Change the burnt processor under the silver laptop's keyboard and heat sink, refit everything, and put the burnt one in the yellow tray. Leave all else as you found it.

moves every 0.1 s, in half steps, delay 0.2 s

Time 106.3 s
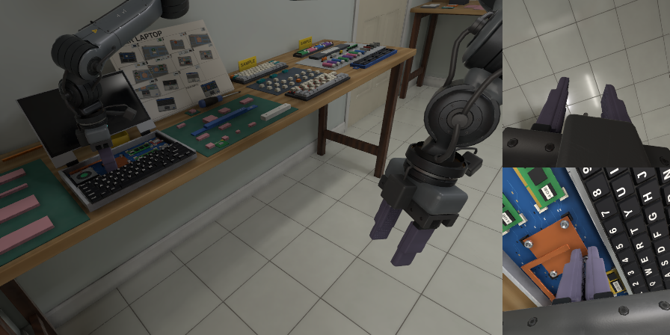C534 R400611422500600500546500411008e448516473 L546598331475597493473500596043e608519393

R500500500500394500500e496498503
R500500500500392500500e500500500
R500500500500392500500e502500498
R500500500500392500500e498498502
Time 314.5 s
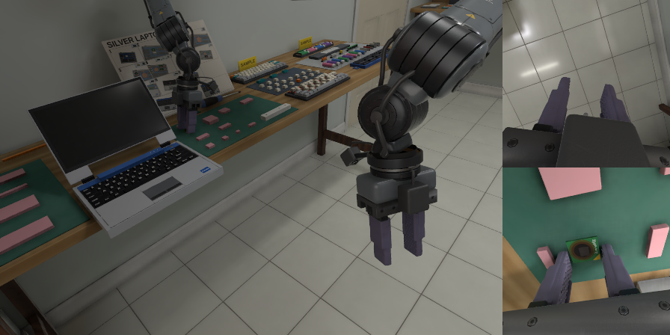C534 R439613477481597482570500428034e417502541 L550600330509595470404500473041e602521393

R500498500500500500497
R500492500
R500484500
R500478500
R500474500
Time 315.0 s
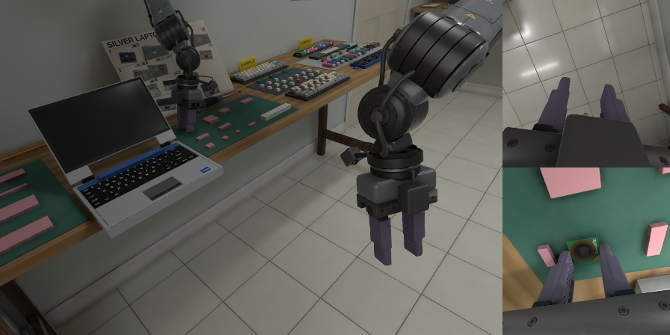C534 R439612477481597482570500428034e417502542 L550600330509595470404500473041e602521393

R500474500
R500480500
R500490500
hold
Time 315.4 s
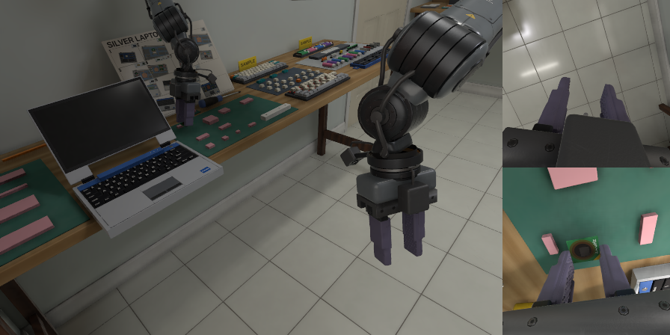C534 R439606477481597482570500428034e417500544 L550600330509595470404500473041e602521393

hold
R479492520500502500500
R456484543500504500500
R437478565500504500500
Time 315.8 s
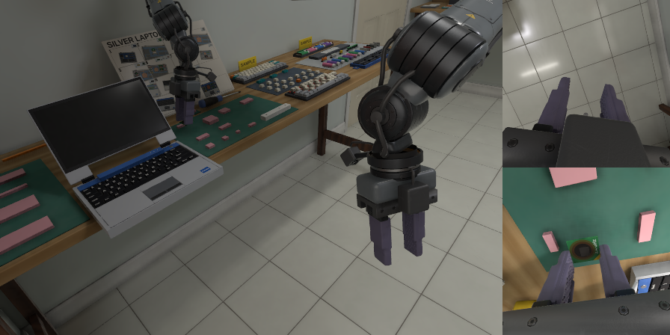C534 R439605477482597482570500428034e417499544 L550600330509595470404500473041e602521393

R426474571500504500500
R414474560500506500500
R404476538500508500500
R399482501500510500500
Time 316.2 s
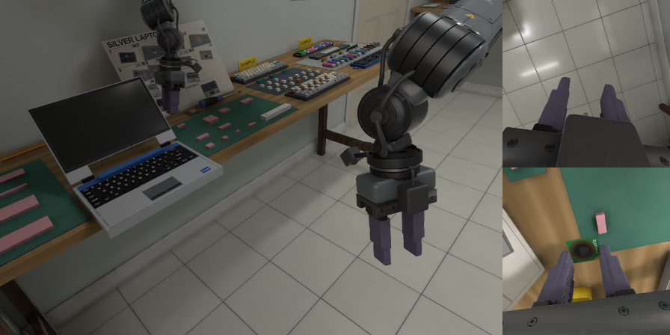C534 R424600491481597483567500426034e422496564 L550600330509595470404500473041e602521393

R399490467500510500500
R404496444500510500500
R413504437500508500500e470496420
R423514436500506502500e475496414
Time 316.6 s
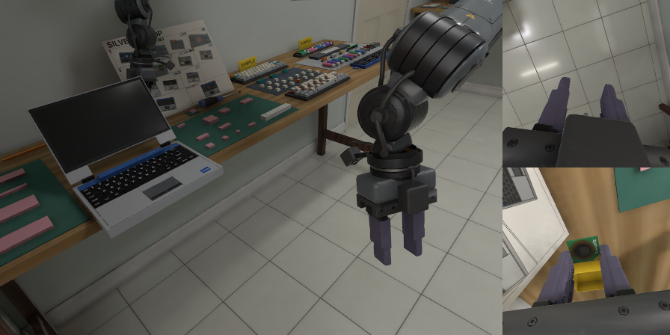C534 R402597489480597484562500421034e423495567 L550600330509595470404500473041e602521393

R431518439e482508419
R448524451e488510434
R463520461e493512445
R477512477e496508465
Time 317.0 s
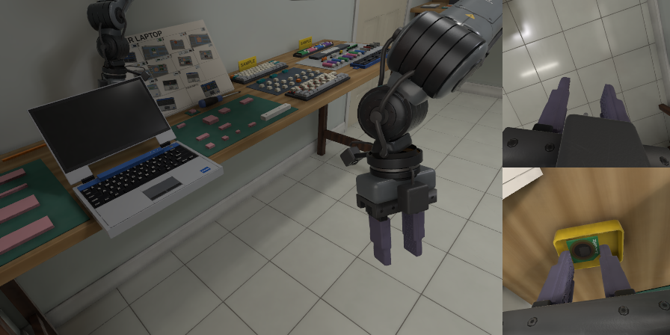C534 R385600475479597485559500419034e418495549 L550600330509595470404500473041e602521393

R489508491
R496502498
hold
hold
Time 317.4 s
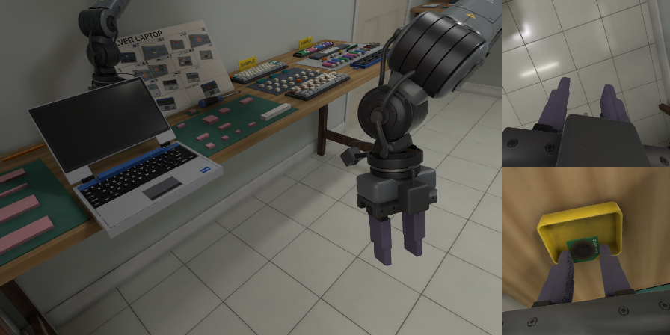C534 R381603470479597485559500419034e417496541 L550600330509595470404500473041e602520393

R502516502
R503530504
R503536504
R500534502
R500528500
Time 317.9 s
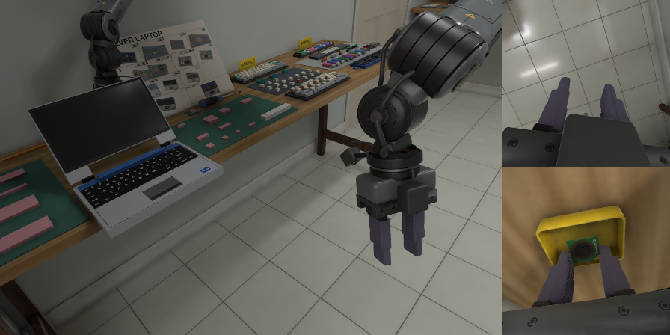C534 R381606471479597485559500419034e417498540 L550600330509595470404500473041e602520393

R500518500
R500512500
R500506500500502500507
R500502500
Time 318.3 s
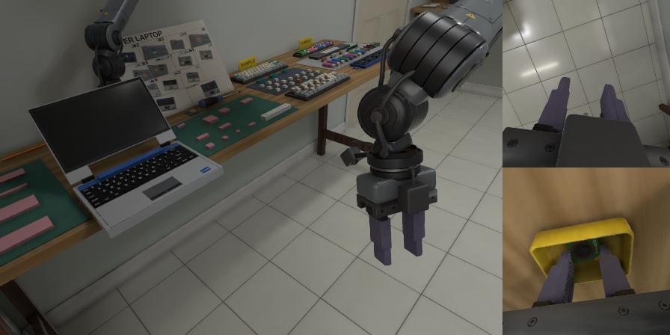C534 R381612471479597484559500419034e417501538 L550600330509595470404500473041e602520393

R500502500
hold
hold
R500492500
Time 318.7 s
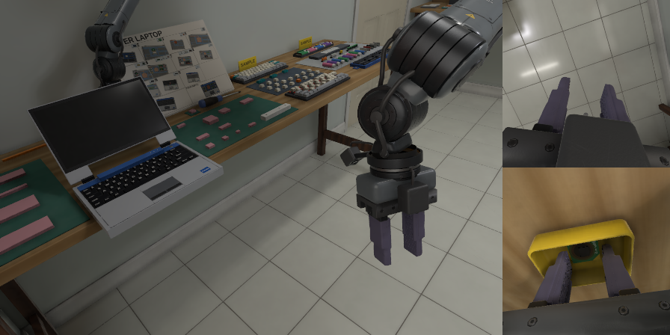C534 R381613471479597485558500419041e417501537 L550600330509595470404500473041e602520393

R500480500
R500462500
R500448500
R500442500
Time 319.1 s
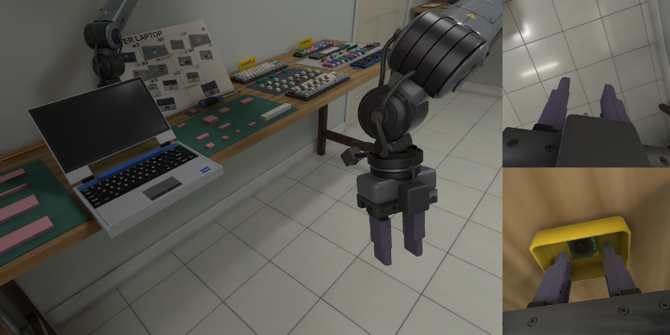C534 R381610471479597485558500419041e417500538 L550600330509595470404500473041e602520393

R500446500
R500468500
R500490500
hold
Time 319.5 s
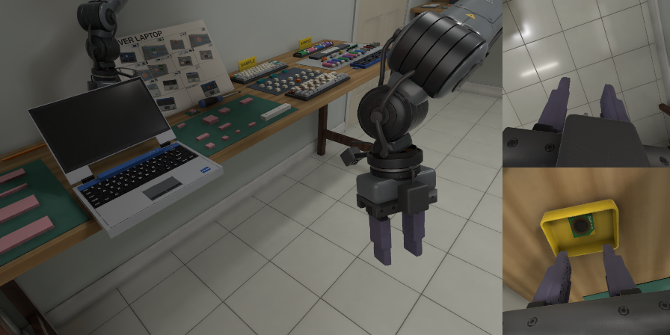C534 R381598471479596484558500419041e417496543 L550600330509595470404500473041e602520393

hold
R498466498502500498500e499482504
R498430498502500496504e499470508
R498400498503500494500
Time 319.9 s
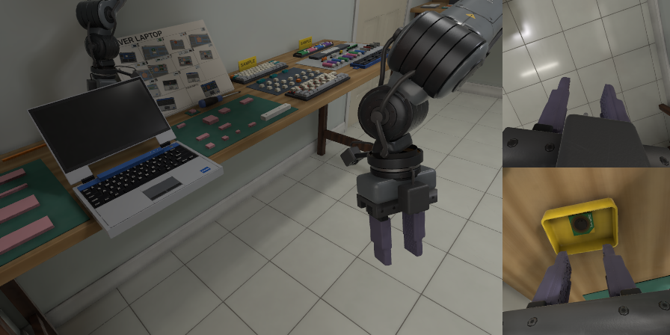C534 R381597471479597485558500419041e417496544 L550600330509595470404500473041e602520393

R498384498505500495507
R501376494505498495500
R508376487505494495508
R531392464505480495500e500450468
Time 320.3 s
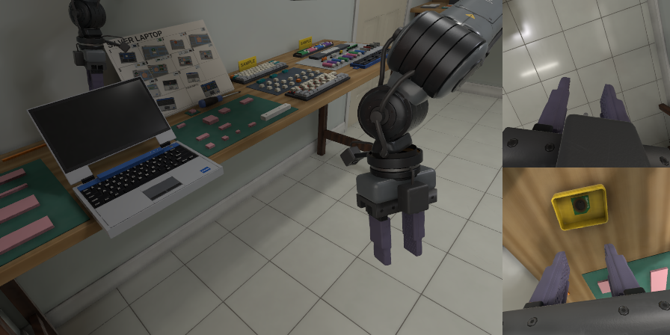C534 R381574470482598487558500419048e417489546 L550600330509595470404500473041e602521393

R554414436505464495505e502434450
R573446415504450497500e506432436
R587478404504444499505e507452426
R591500401504442499500
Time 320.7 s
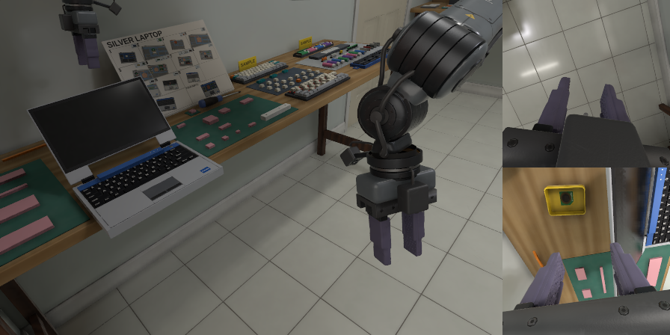C534 R390552460489598487574500432058e417478540 L550600330509595470404500473041e602521393

R591512401504440497505
R589524402502442496500
R586536406504444499505e522498402
R584550410504446501500e529504397
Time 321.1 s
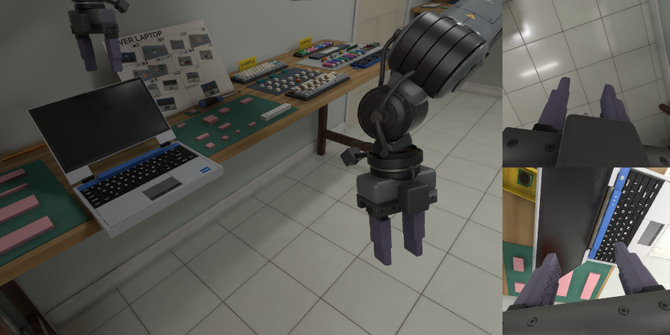C534 R410552438496599487596500472068e420471522 L550600330509595470404500473041e602521393

R579560415504448499506e535514398
R575570421506452499500
R572574422506454501506
R572576424506454503500
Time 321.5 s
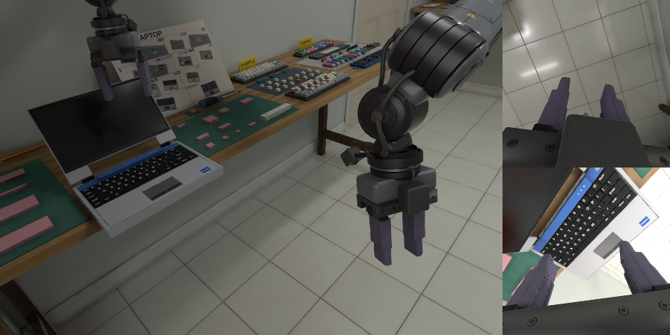C534 R429564419502600491599500513079e426472499 L550600330509595470404500473041e602520393

R570576424506454503505
R570576422506454503500
R568576426505454505503
R556578439503462504500
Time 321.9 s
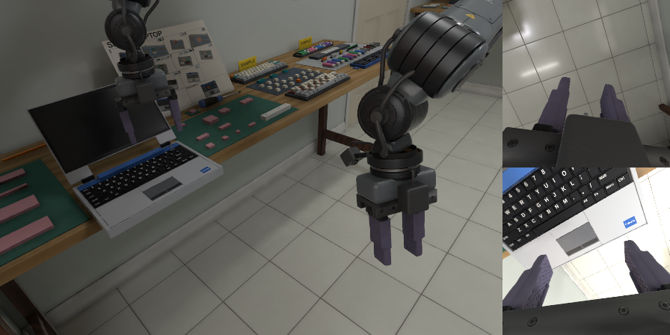C534 R445581402503600497588499547090e441482476 L550600330509595470404500473041e602520393

R540580455501472504500
R521576474500484502500e569582468
R507572491e552578484
R498564500e541562491
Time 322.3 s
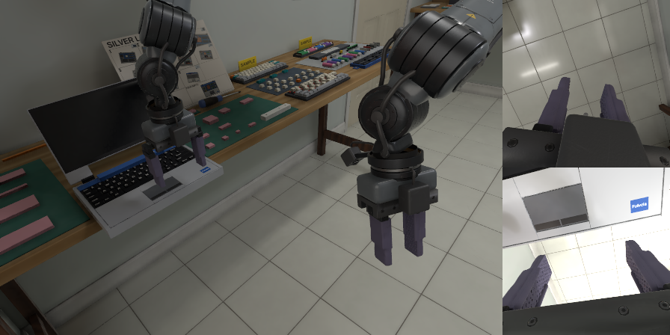C534 R457599390500600500572500569093e463496459 L550600330509595470404500473041e602520393

R496550498e537546495
R498532498
R498514498
R498504500
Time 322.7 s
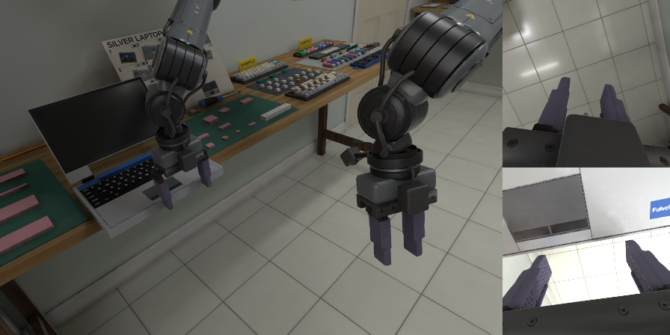C534 R457612389501600500572500569093e474511457 L550600330509595470404500473041e602521393

hold
R498500500
hold
hold
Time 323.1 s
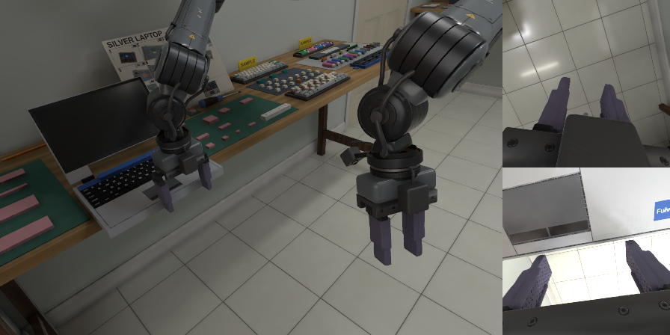C534 R457613389500600500572500569093e475513457 L550600330509595470404500473041e602520393

hold
R493500509
R486500518500498500500
R477500525
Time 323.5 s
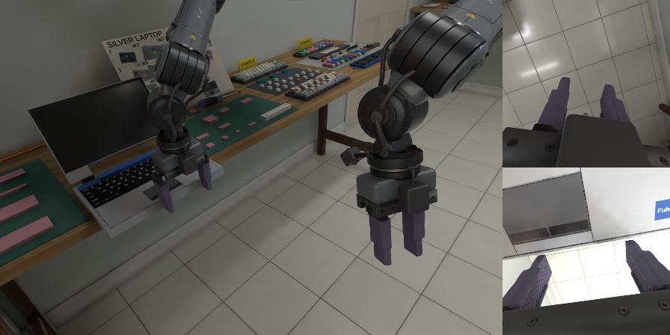C534 R457613389500600500572500569093e476513457 L550600330509595470404500473041e602520393

R472500531
R460500541
R456500547
R454500547
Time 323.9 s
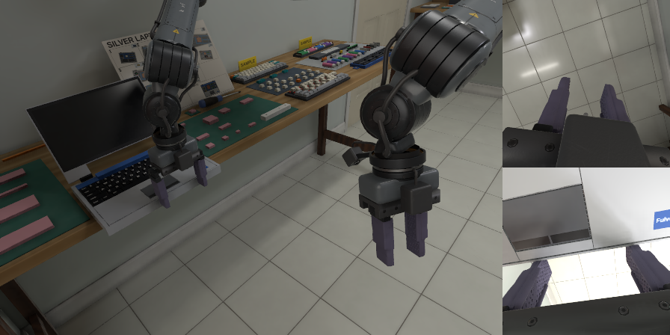C534 R453613394501600499571500570093e465509460 L550600329509595470404500473041e602520393

R456500545
R456502545
R454502545
R445502555
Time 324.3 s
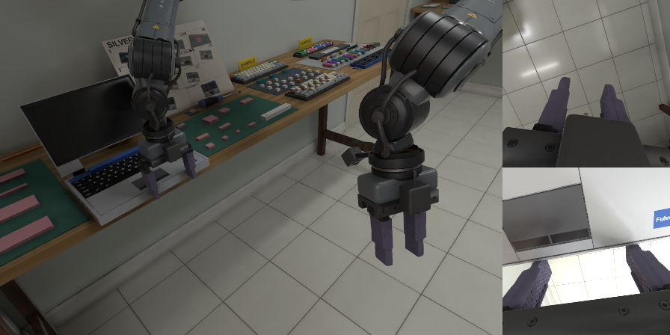C534 R446612402501600498570500571093e453506467 L550600330509595470404500473041e602521393

R433504568
R426504575
R483500520502500502500 B500500500
R481500520504500502500
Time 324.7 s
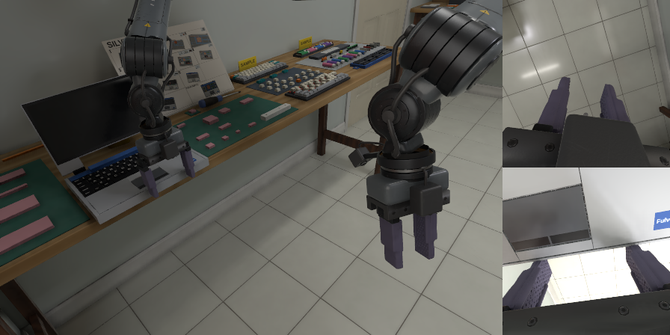C534 R446612402505600494571501570093e446504472 L553599327509595470404501472041e603521393

hold
hold
hold
hold
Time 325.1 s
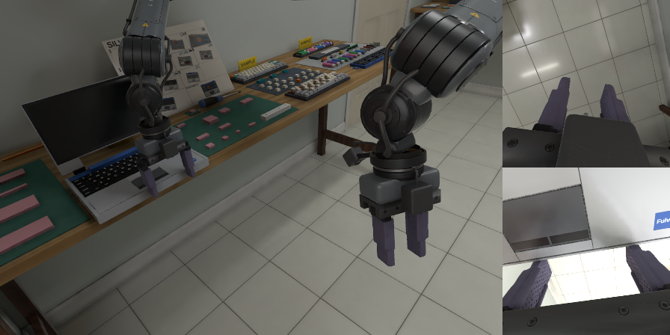C534 R446612402507599492571501570093e446505472 L551599329509595470404501472041e602521393

R481502522
R484502518
hold
R486502514
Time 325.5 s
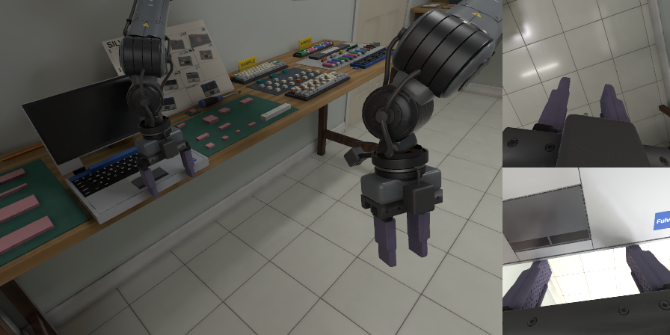C534 R446612402506600493571501570093e446505472 L551599329509595470404500472041e603520393

hold
R488504513
R489504511
R491502509
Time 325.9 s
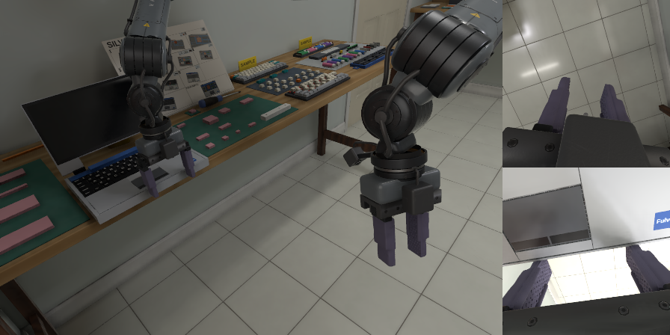C534 R446612402506600493571501570093e446505471 L551600329509595470404500472041e603520393

R493502507
R493504507504500502500
R491506509513500510500
R489508511524502519500
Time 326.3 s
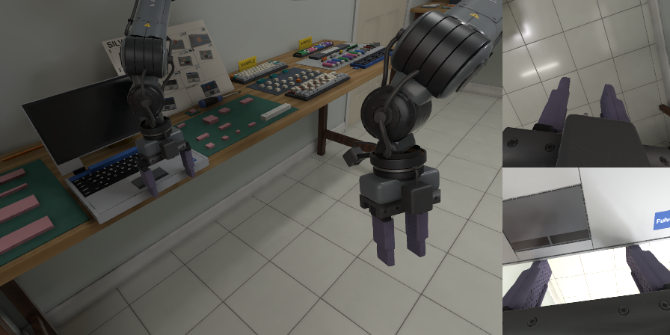C534 R446612402505600494571501570093e447505471 L551600330509595470404500472041e603521393

R486508514524502521500
R482506518518502518500
R477498521513502512500
R475494525
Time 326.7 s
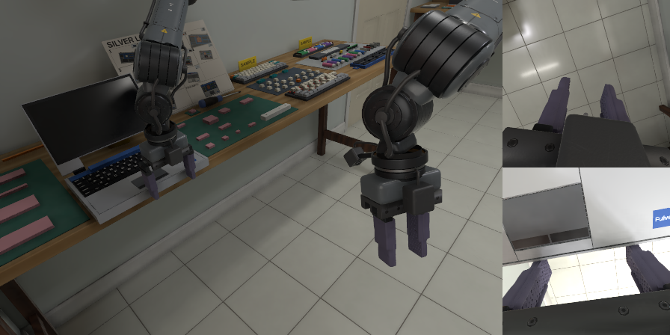C534 R445613402493600507571500570093e459508463 L551600329509595470404501472041e603521393

R468492528
R465494534
R459498539
R452500544
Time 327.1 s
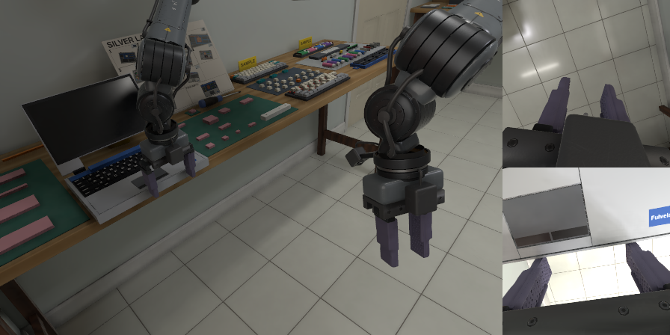C534 R445612402492599508571500570093e461507462 L552599329509595470404500472041e603520393

R445504552
R438510559
R438510561
R484500516502500502500 B500500500
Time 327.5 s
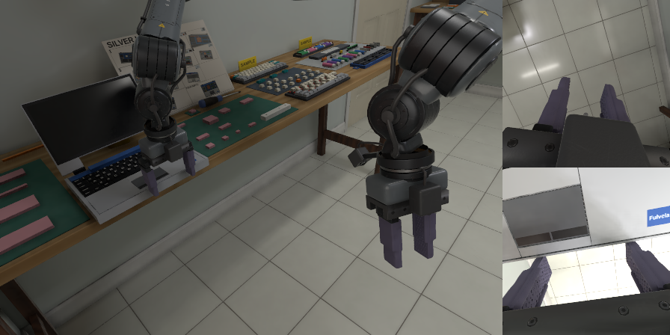C534 R446611402495600506571500570093e456506464 L553599328509595470404501472041e603520393

hold
hold
hold
hold
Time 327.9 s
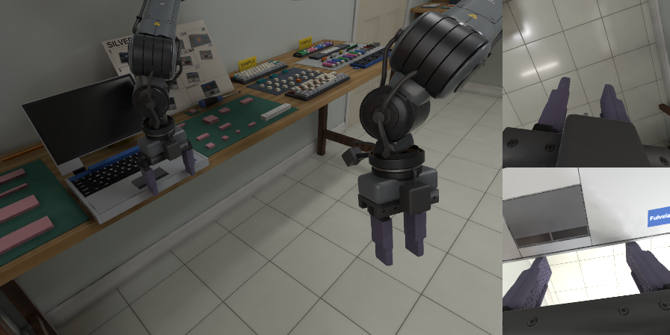C534 R446611402497600503571500570093e454506465 L550600330509595470404500473041e603521393

hold
R484502516
R486502514
R486502512
